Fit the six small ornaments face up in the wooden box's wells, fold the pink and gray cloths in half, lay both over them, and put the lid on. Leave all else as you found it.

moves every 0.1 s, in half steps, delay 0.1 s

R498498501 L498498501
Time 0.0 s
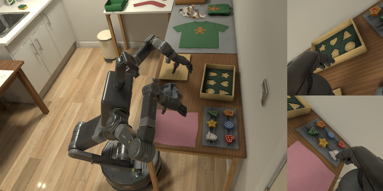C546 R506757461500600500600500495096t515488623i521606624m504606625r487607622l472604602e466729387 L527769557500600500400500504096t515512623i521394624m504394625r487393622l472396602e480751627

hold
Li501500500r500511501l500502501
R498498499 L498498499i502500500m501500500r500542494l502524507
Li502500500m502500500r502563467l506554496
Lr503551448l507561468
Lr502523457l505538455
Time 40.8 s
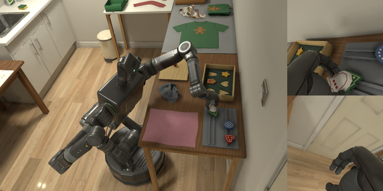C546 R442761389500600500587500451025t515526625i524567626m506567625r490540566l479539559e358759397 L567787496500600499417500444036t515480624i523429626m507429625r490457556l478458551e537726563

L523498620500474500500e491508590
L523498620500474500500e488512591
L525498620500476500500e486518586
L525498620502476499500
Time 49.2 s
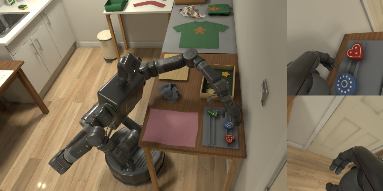C546 R442761389500600500587500451025t515526625i524567626m506567625r490540566l479539559e358759397 L587792464500600500441500581072t515497625i524410626m506410625r490459566l478461560e543742557

hold
hold
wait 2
L501498504
L502498506
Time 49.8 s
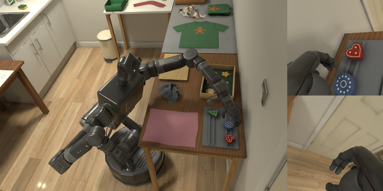C546 R442761389500600500587500451025t515526625i524567626m506567625r490540566l479539559e358759397 L586792464500600500441500581072t515497625i524410626m506410625r490459566l478461560e543742557

hold
hold
hold
L498510501
L498520501
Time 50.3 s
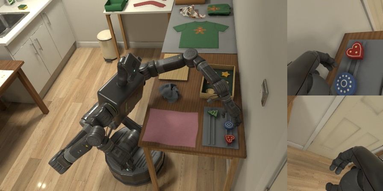C546 R442761389500600500587500451025t515526625i524567626m506567625r490540566l479539559e358759397 L587792464500600500441500581072t515497625i524410626m506410625r490459566l478461560e543742557

L499526502
L501522502
L499522502
L499520502
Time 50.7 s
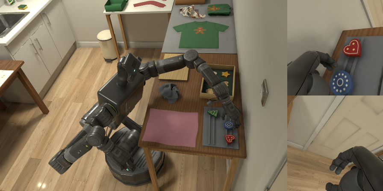C546 R442761389500600500587500451025t515526625i524567626m506567625r490540566l479539559e358759397 L587798464500600500441500581072t515497625i524410626m506410625r490459566l478461560e544745557

L499512502
hold
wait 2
Lt500496500i500504500m500505500
hold
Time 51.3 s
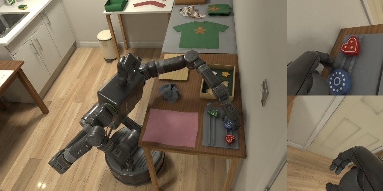C546 R442761389500600500587500451025t515526625i524567626m506567625r490540566l479539559e358759397 L587800464500600500441500581072t515497625i524410626m506410625r490459566l478461560e544746557

Lt500496500i500504500m500505500
Lt500496500i500504500m500505500
Lt500496500i500504500m500505500
Lt500496500i500504500m500505500
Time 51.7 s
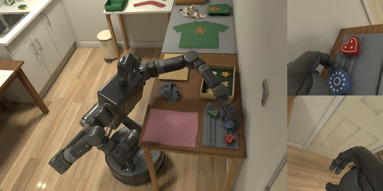C546 R442761389500600500587500451025t515526625i524567626m506567625r490540566l479539559e358759397 L587800464500600500441500581061t515492625i524415626m506417625r490459566l478461560e544746557

Lt500496500i500504500m500505500
Lt500496500i500505500m500505500
Lt500501500i500505500m500500499
Li500505500
Lt500496500i500501500m500503500
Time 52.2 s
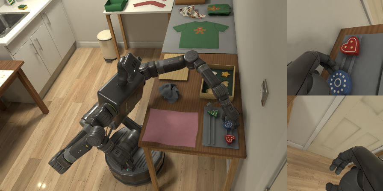C546 R442761389500600500587500451025t515526625i524567626m506567625r490540566l479539559e358759397 L587800464500600500441500581055t515491625i524422626m506420625r490459566l478461560e544746557

Lt500488499i500502499m500506499r500500498l501499498
Lt501483498i499505499m500508499r500500497
Li499506499l501499497
L501486502t501484498i499508499m500509498r500500497
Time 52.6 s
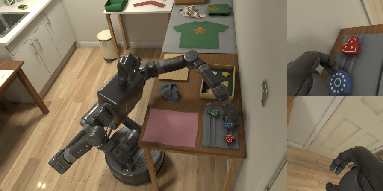C546 R442761389500600500587500451025t515526625i524567626m506567625r490540566l479539559e358759397 L587800464500600500441500581052t515488624i524421625m506422625r490459564l479460558e544746557

L501466502r500500497l501500498
L498444513r500500497l500500498
L493432533r500500497l500500498e493470527
L489442562e490470557
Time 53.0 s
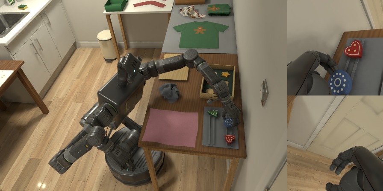C546 R442761389500600500587500451025t515526625i524567626m506567625r490540566l479539559e358759397 L586793465500600500441500581051t515488624i524422625m506422625r490459561l479460555e544744558

L485466588r500499497l500499498
L482490608
L481500612
R501498502 L481500610r500499498l500499498
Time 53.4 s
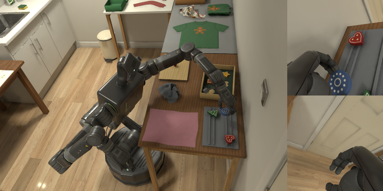C546 R442761389500600500587500451025t515526625i524567626m506567625r490540566l479539559e358759397 L583787486501600500441501581051t515488624i524422625m506422625r490459558l478459553e541741579

L481498610
L479498613
L479498613e454522591
L481498610
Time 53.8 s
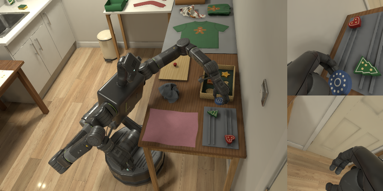C546 R442761389500600500587500451025t515526625i524567626m506567625r490540566l479539559e358759397 L580787505501600500441501581051t515488624i524422625m506422625r490458556l478458551e536745594

L480498608
L480500608
L480498608
L482502595
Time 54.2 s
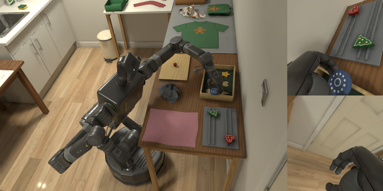C546 R442761389500600500587500451025t515526625i524567626m506567625r490540566l479539559e358759397 L576787530500600500441501581051t515488624i524422625m506422625r490458556l478458551e522753616

L486512573
L491526547
L496534522
L497530505
